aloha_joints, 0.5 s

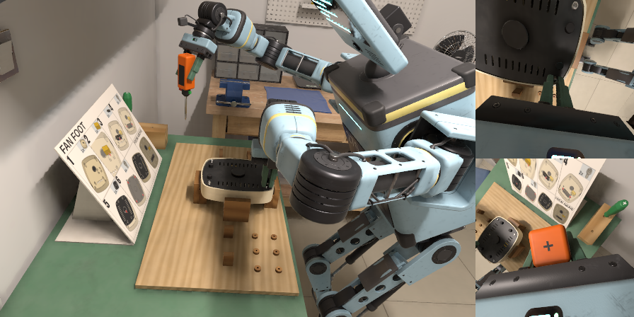R joints 121 48 -62 86 -86 86 -7, 619 -257 1104, 38 39 -84, 72 -70 0, 42. L joints 125 31 -93 124 -86 82 0, 381 68 924, 1 -10 -100, -100 6 -1, 8. Torso joints 379. Base. Camera 572 849 1450, -11 -86 -50, -99 8 9
[2.188, 0.537, -1.615, 2.173, -1.497, 1.431, -0.002, 0.07, 2.108, 0.837, -1.089, 1.502, -1.510, 1.507, -0.117, 0.38, 0.379, 0.000, 0.000, 0.000]

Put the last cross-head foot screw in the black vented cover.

[2.192, 0.536, -1.609, 2.172, -1.485, 1.437, -0.003, 0.00, 2.110, 0.837, -1.088, 1.502, -1.509, 1.508, -0.117, 0.29, 0.379, 0.000, 0.000, 0.000]
